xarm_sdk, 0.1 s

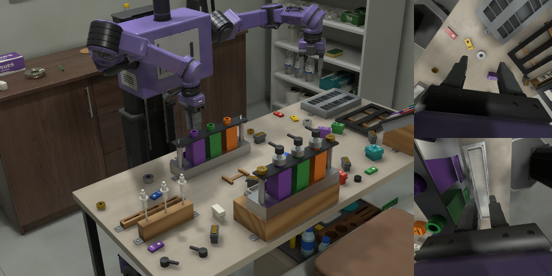R 305 -84 115, 5 0 -100, -100 3 -5, 26. L 399 421 200, 0 0 -100, 84 54 0, 58. Base. Camera 1576 -1066 926, -68 56 -47, 65 76 -5
right.set_servo_cartesian([305.0, -84.0, 115.1, -177.1, 0.1, -91.9])
right.set_gripper_position(234)
left.set_servo_cartesian([399.1, 421.5, 200.2, -180.0, 0.2, 123.0])
left.set_gripper_position(528)
base.move(0.0, 0.0, 0.0)

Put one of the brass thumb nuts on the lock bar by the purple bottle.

right.set_servo_cartesian([325.0, -131.9, 168.2, -177.6, -0.2, -86.6])
left.set_servo_cartesian([399.0, 420.9, 200.6, -180.1, 0.2, 123.0])
